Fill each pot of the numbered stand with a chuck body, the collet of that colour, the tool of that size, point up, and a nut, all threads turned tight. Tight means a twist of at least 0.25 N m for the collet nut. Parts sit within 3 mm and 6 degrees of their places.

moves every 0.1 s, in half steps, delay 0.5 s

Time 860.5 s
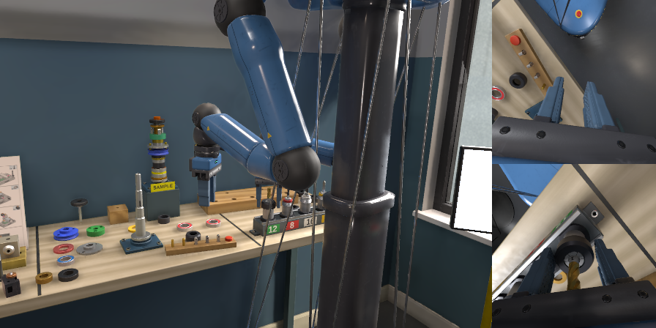C513 R521612567500600500400500500057e596557539 L475587502499600500473500404030e526546443

R500500500500394500500
R500500500500394500500
R500500500500394500500
R500500500500394500500
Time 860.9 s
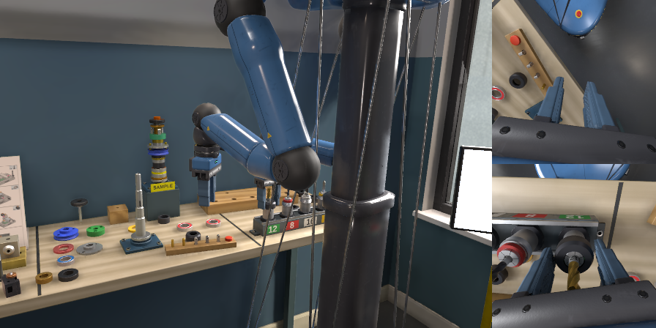C513 R521612567500600500431500428057e596557539 L475587502499600500473500404030e526546443

R500500500500394500500
R500498500500394500500
R500498500500394500500
R500500500500394500500
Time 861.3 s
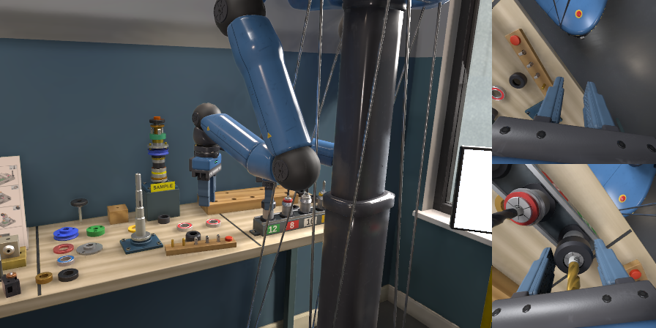C513 R521612567500600500504500400057e596557539 L475587502499600500473500404030e526546443

R500500500500394500500
R500500500500394500500
R500500500500394500500
R500500500500396500460
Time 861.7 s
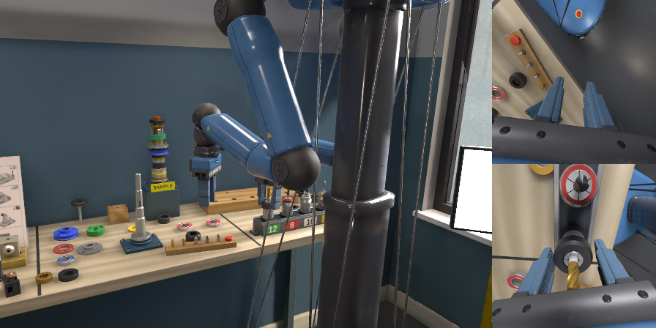C513 R521612567500600500575500434057e596557539 L475587502499600500473500404030e526546443

R500500500500408500460
R500500500500424500460
R500498500500456500460
R500498500500486500490
